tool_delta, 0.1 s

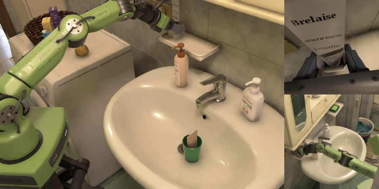R 86 550 1068, 68 62 39, 50 -1 -86, 56. Camera 1561, -7 64 76, 99 10 0

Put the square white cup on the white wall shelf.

R501499500500500500497
